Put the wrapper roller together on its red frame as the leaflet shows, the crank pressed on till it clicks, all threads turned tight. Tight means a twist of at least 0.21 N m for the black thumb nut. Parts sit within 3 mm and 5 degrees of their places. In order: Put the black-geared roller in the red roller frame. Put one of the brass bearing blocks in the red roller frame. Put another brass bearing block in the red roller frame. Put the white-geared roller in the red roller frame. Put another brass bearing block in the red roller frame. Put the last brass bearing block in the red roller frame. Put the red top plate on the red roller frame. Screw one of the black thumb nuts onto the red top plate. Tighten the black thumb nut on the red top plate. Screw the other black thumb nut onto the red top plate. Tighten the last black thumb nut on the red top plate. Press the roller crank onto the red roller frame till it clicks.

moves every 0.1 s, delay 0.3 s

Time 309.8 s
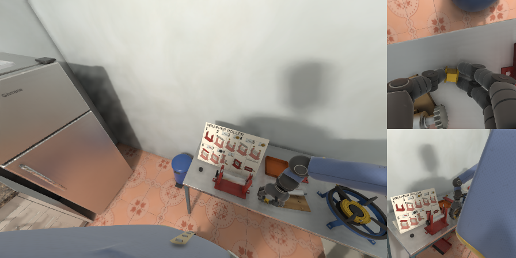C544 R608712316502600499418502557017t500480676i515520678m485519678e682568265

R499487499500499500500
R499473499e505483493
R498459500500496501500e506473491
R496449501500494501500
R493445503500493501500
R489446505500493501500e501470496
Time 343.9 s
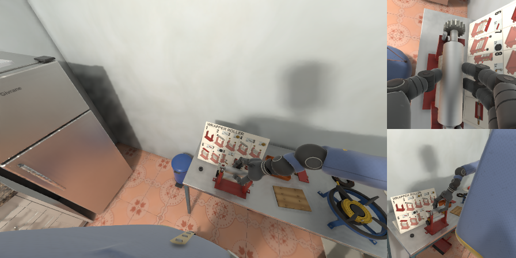C544 R558670339459585534535479592031t500473675i515526677m485528677e684567258

R500501499
R499500499
R499499499
hold
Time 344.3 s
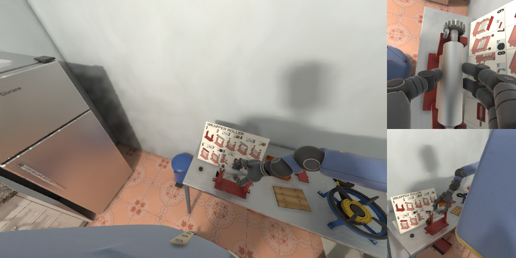C544 R558672339459585534535480592031t500473675i515526677m485528677e684569258

hold
hold
hold
hold
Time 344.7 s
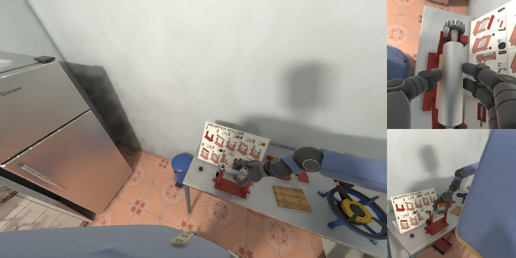C544 R558673339459584534535479592031t500473675i515526677m485528677e684569258

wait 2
R498502499
R498507499
R499511499
R499512499
R499507499e501504496
R499504499t500522491i500484495m500480493e501500497
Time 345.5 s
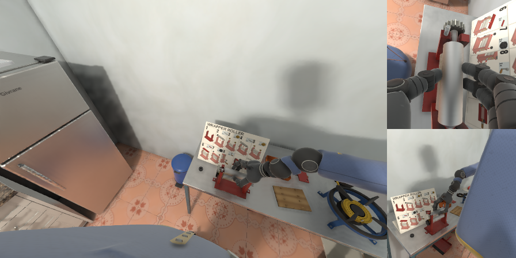C544 R558676339459585534534480592031t500474675i515526677m485528677e684572258

R499501499500500500500t500508498i500494499m500493498
Rt500499500i500501500m500501500
Rt500498500i500502500m500502500
Rt500497500i500503500m500503500
